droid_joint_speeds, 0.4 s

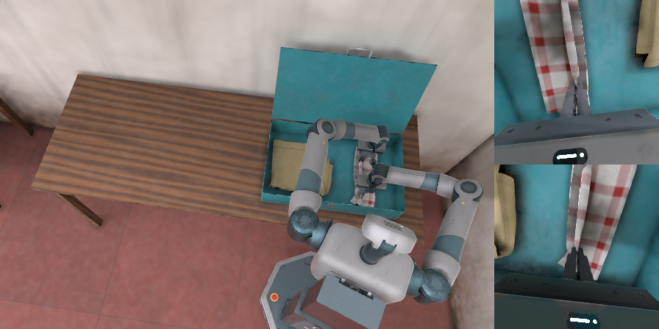R joints 87 11 -111 104 82 -66 76, 500 41 831, -2 6 -100, 32 -95 -6, 4. L joints 88 17 -112 74 94 -71 -104, 686 106 830, -2 6 -100, -33 94 6, 4. Torso joints 731. Base. Camera -368 256 2601, 38 19 -91, 46 -89 1

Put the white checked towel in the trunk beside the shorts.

[-0.02, -0.04, 0.02, -0.02, 0.01, 0.01, 0.02, 1.00, 0.01, 0.04, -0.02, 0.06, -0.03, -0.02, 0.02, 1.00, 0.001, 0.000, 0.000, 0.000]
